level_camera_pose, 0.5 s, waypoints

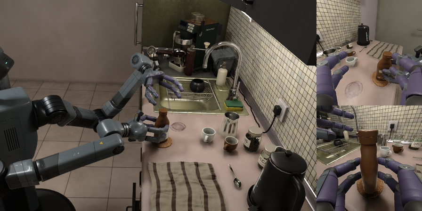R 63 770 1084, 81 26 53, 55 0 -84, 37, tips 22 -28 175, 22 28 175, -22 29 175, -22 -28 175. L 87 662 1191, 54 26 -80, -83 0 -55, 119, tips 22 69 176, 22 -69 176, -22 -69 176, -22 69 176. Camera 853, 3 52 86, 100 -7 0
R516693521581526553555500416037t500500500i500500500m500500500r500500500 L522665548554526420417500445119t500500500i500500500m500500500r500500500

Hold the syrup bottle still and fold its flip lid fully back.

R516694521581526553555500416022t500522492i500468487m500468487r500532487 L524668544554526420417500444120i500499500r500501500
